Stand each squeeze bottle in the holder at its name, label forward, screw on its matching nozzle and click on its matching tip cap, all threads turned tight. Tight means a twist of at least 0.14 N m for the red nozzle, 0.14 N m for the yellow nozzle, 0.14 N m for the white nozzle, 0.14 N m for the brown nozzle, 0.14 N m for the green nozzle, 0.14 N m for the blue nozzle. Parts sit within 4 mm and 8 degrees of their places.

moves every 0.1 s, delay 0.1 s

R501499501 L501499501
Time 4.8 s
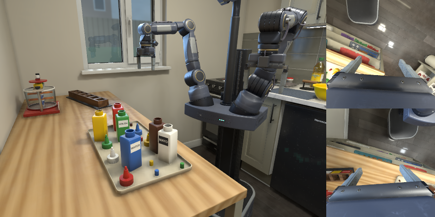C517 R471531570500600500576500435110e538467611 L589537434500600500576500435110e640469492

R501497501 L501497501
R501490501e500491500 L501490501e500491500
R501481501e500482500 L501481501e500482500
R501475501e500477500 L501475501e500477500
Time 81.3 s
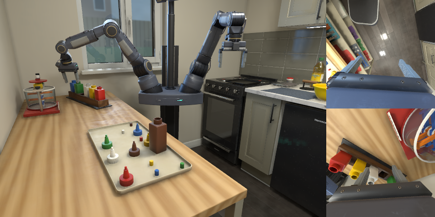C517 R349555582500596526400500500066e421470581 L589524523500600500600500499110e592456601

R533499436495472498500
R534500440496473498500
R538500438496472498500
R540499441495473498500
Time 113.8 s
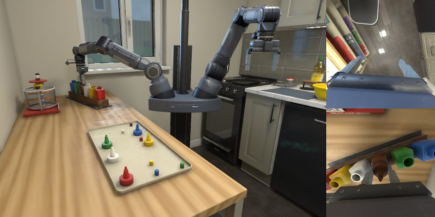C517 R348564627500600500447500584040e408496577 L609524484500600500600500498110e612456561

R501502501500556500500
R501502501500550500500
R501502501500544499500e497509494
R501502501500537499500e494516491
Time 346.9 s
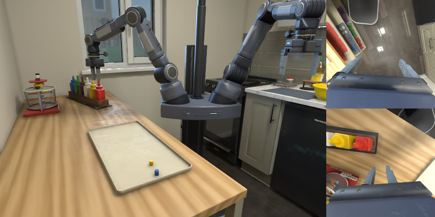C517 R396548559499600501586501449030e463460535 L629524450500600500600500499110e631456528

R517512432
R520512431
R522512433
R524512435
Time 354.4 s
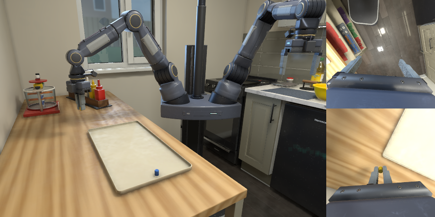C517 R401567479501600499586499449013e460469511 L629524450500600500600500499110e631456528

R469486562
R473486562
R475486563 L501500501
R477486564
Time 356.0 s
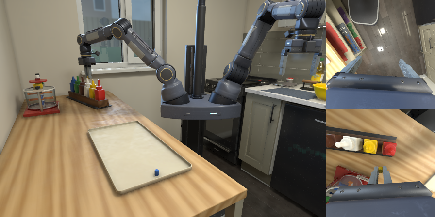C517 R377546585501600499586499449013e442475543 L629524450500600500600500499110e631456528

R500498538
R500502525
R501504514501500501500e494507504
R501503505
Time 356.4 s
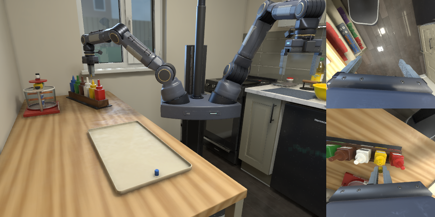C517 R376546600501600499586499449013e437480551 L629524450500600500600500499110e631456528

hold
R500499500500500500500
hold
hold
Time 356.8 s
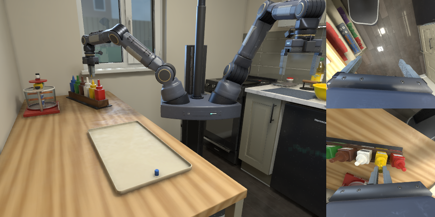C517 R376547600500600500586500449013e437481551 L629524450500600500600500499110e631456528

hold
hold
R502499500
R503499500
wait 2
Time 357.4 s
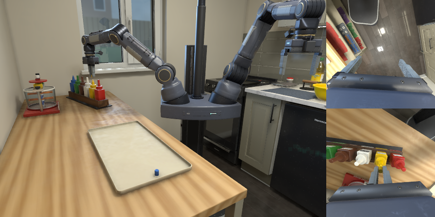C517 R377547600500600500586500449013e437481551 L629524450500600500600500499110e631456528

hold
R501503500
R501507500
R501509500
R501509500
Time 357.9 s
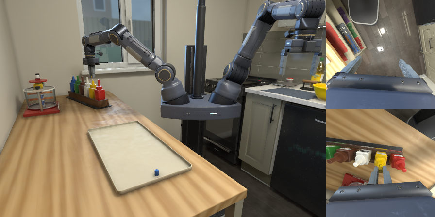C517 R377548600500600500586500449013e437481551 L629524450500600500600500499110e631456528

R501508500
R501506500
R501503501
hold
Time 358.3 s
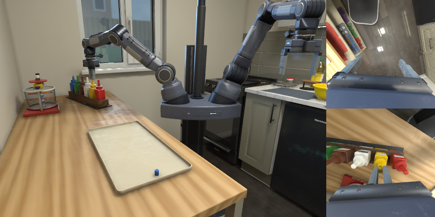C517 R377551600500600500586500449013e436482550 L629524450500600500600500499110e631456528

hold
R501499500
R501500500
R501502500
R501503500
R500502500
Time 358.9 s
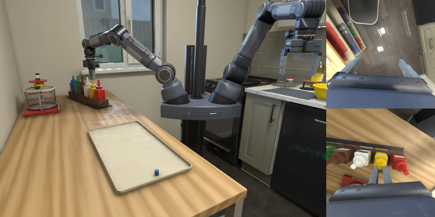C517 R377552600500600500586500449013e436482550 L629524450500600500600500499110e631456528

hold
R501500501
hold
R501500501500500500510
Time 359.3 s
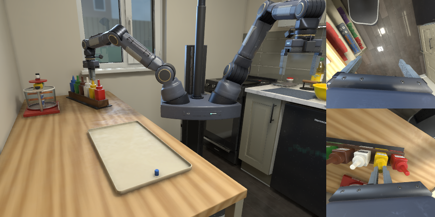C517 R377553600500600500586500449013e436482550 L629524450500600500600500499110e631456528

R501500501500500500508
hold
hold
R501498500
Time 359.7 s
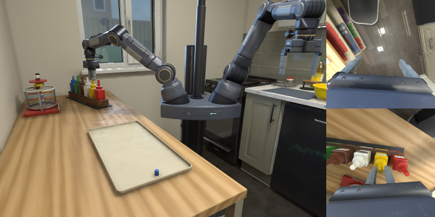C517 R377553600500600500586500449021e436482550 L629524450500600500600500499110e631456528

R501493500
R501489500
R501488501
R501491501
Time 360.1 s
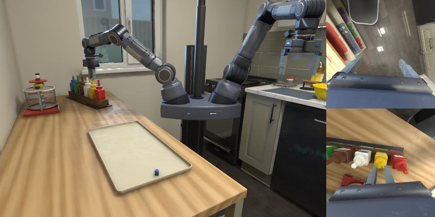C517 R377550600500600500586500449021e436482550 L629524450500600500600500499110e631456528

R501495501
hold
hold
R501499500500500500479
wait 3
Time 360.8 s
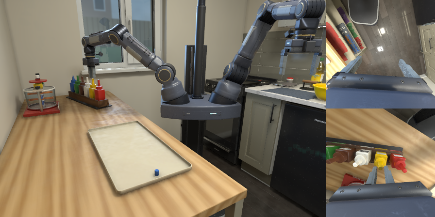C517 R377549600500600500586500449021e437481551 L629524450500600500600500499110e631456528

hold
hold
hold
R501502501
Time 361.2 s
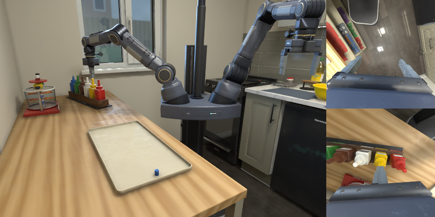C517 R377549600500600500586500449000e437481551 L629524450500600500600500499110e631456528

R501504501
R501505501
R501505500
R501507500
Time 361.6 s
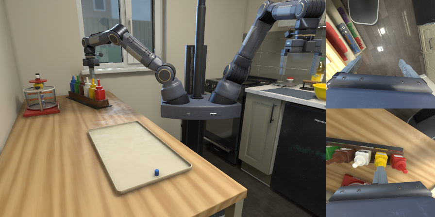C517 R377550600500600500586500449000e437482551 L629524450500600500600500499110e631456528

R500509500
R500512500
R501514500
R501516500
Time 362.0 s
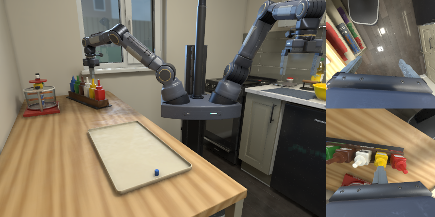C517 R377550600499600501586501449000e437481551 L629524450500600500600500499110e631456528

R500519500
R500520500
R499501501500500500500
R499501500499500499500
